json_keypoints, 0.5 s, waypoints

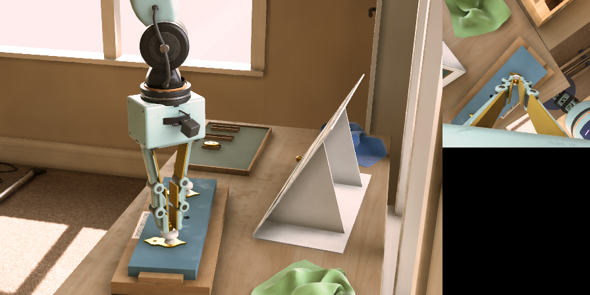R 583 -24 105, 0 0 -100, -91 -42 0, 14. Base. Camera 558 -1182 705, 10 92 -37, 99 -10 1
{"arm": {"points": [582.6, -23.4, 225.5, 598.5, -16.7, 105.5, 567.6, -31.0, 105.4]}, "base": [0.0, 0.0, 0.000]}

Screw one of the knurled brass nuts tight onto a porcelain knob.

{"arm": {"points": [583.1, -23.2, 225.5, 592.3, -27.5, 105.5, 573.8, -20.1, 105.5]}, "base": [0.0, 0.1, 0.000]}
